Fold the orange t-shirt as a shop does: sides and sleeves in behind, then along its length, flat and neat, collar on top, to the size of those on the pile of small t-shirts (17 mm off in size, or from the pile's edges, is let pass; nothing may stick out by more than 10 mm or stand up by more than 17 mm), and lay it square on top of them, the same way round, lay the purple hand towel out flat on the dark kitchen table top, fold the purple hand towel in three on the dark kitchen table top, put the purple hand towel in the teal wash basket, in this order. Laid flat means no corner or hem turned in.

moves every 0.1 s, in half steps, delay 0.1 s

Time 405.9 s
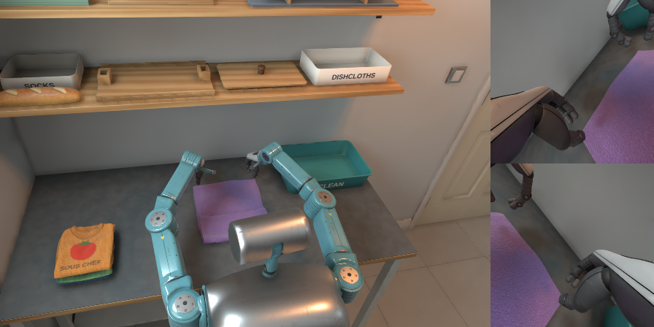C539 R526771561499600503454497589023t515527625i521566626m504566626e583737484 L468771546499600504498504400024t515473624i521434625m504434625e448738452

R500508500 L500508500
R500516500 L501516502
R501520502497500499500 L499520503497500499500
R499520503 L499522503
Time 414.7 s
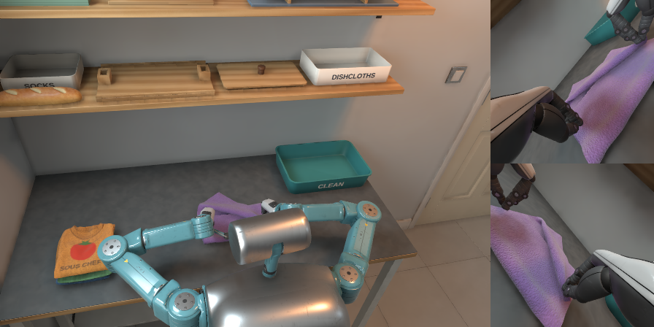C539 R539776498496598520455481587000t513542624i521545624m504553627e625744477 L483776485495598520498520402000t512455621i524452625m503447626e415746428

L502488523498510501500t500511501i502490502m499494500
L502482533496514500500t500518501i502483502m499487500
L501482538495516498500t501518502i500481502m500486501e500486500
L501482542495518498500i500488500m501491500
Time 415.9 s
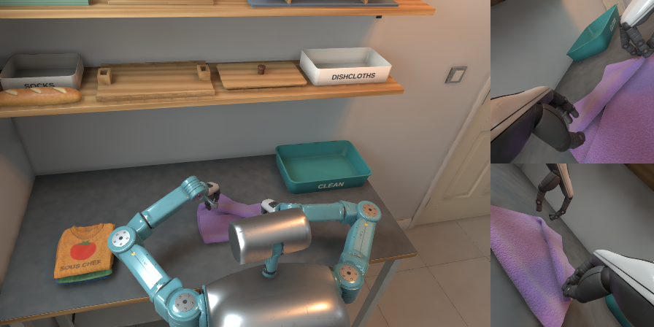C539 R539776498496598520455481587000t513542624i521545624m504553627e625744477 L485769512503600508459509409027t514474624i522432626m504432625e423743437

L512506555495522504500t501500501
L513508557497522503500
L513512557497522503500
L513516553495520504500
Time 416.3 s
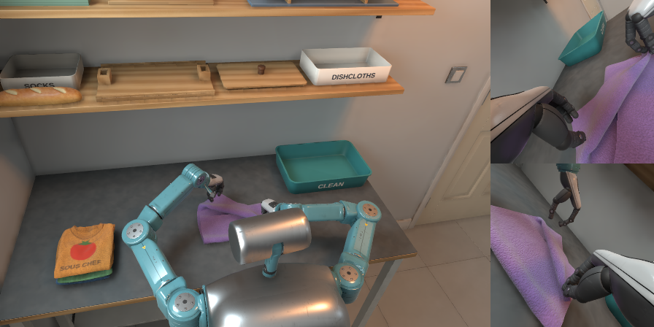C539 R539776498496598520455481587000t513542624i521545624m504553627e625744477 L487770523502600504446505416027t515474625i521433625m504432625e431743443

L511518547495520504500
L508520540497518503500
L507524531499514503500
L505532524499510503500
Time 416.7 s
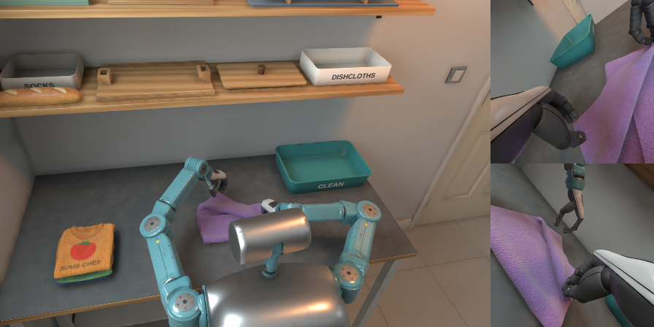C539 R539776498496598520455481587000t513542624i521545624m504553627e625744477 L490775532500600500433500425027t515474625i521433625m504432625e446743452

L501544519
L500540511
L500520504
hold
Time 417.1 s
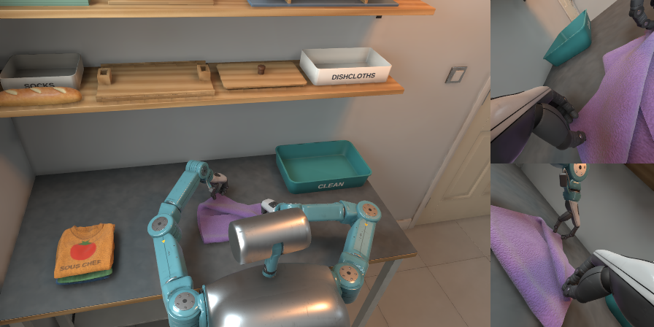C539 R539776498496598520455481587000t513542624i521545624m504553627e625744477 L490782535499600500432499427027t515474625i521433625m504432625e449746453

L500500500
hold
L500502500
L500504500
L500504500
L500504500
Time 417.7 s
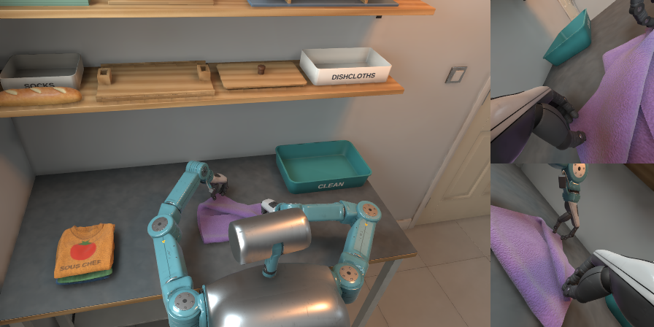C539 R539776498495598520455481587000t513542624i521545624m504553627e625744477 L490783535499600500432499427027t515474625i521433625m504432625e449747453

L500504500
L500504500
Li500499501m500500501
hold
Lt501500499
L500504500t500494500i500505500m500505500
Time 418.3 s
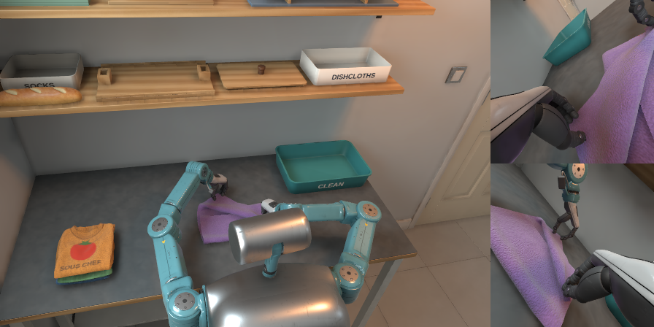C539 R539776498495598520455480587000t513542624i521545624m504553627e625744477 L490783535499600500432500427027t515474625i521433626m504432625e449747453

Li500506500
L499506498i500507500m500506500
Lt500494500i500508500m500505500
Lt500494499i500508499m500506499
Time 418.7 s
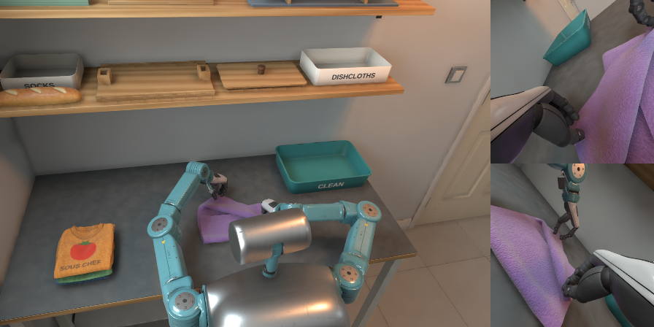C539 R539776498495598520455481587000t513542624i521545624m504553627e625744477 L490783535499600500432500427015t515469625i521438627m504438626e449747453

L498508501t500494500i500509499m500506500
Lt500494500i500509499m500505500
Lt500495500i500505499m500505500
Lt500493500i499501499m500506500
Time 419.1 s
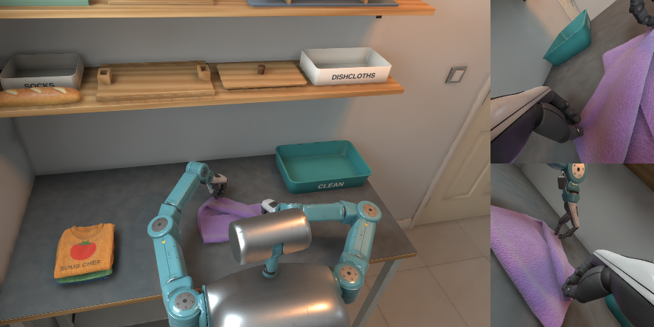C539 R539776498495598520455480587000t513542624i521545624m504553627e625744477 L490783535500600500432500427004t515464625i522445626m504444626e449747453

L497506499t500493499m500506499
Lt500496499m500507499
Lt501491497i500505499m500504498
Lt502484495i500510497m500505497
Lt502477492i499514495m500507496
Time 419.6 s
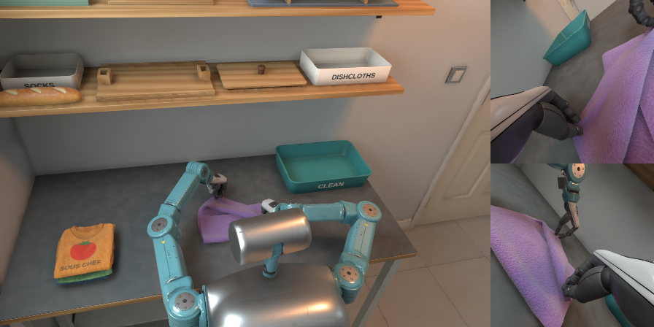C539 R539776498495598520455480587000t513542624i521545624m504553627e625744477 L490783535499600500432500427002t515463626i521445626m504447627e449747453

Lt502476491i499514494m500508496
hold
hold
L497506499t502477491
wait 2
